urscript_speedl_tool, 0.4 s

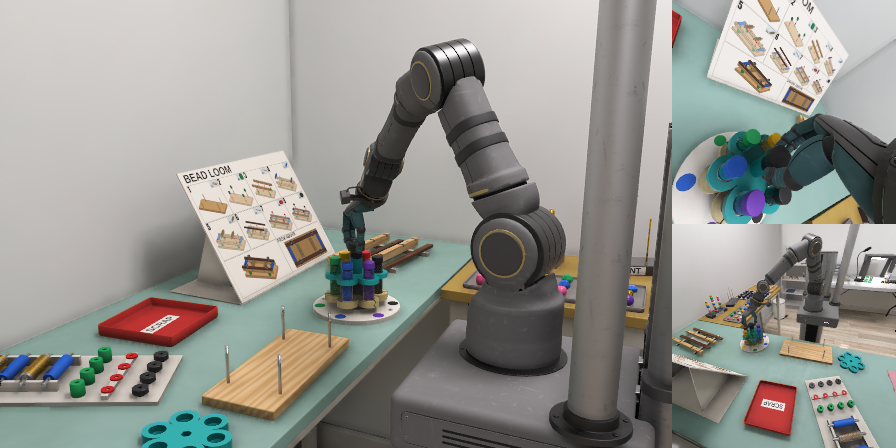R 36 361 1318, 0 100 -1, -38 1 92, 29, tips 14 18 104, 18 60 106, 4 60 106. Base. Camera 501, 0 23 97, 100 1 0

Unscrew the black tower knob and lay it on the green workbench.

speedl(in_tool([0.000, 0.000, -0.002, -0.01, 0.00, -1.73]), a=5)
rq_move(209)
set_thumb([0.000, -0.006, 0.001])
set_index([0.002, 0.005, -0.001])
set_middle([0.000, 0.003, -0.001])
set_base([0.000, 0.000, 0.000])
